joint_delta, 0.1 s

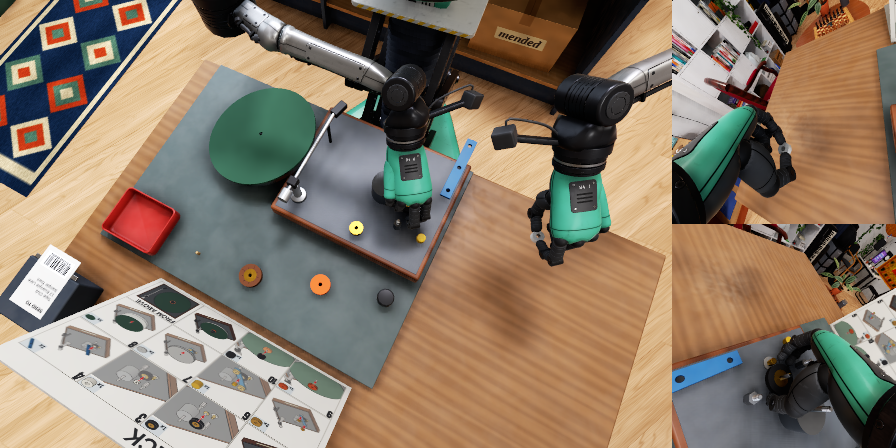R joints 94 10 -92 96 -127 69 -117, 475 150 915, 0 0 -100, 86 51 0, 51, tips 15 12 124, 25 77 126, 7 78 125, -10 42 58, -22 41 53. L joints 135 81 -123 125 -124 78 -102, 491 352 991, 7 3 -100, -86 -51 -7, 5, tips 17 -32 106, 19 -60 108, 6 -45 63, -10 -43 56, -22 -42 51. Torso joints 231. Base. Camera 745 163 1588, -25 -18 -95, -40 92 -6

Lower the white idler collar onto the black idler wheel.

R500500500500500500500498t500503501i499502500m500502500r500499504l501499503 L500500500500500500500495t500496498i501507496m500500500r500500500l501500500 B500500500
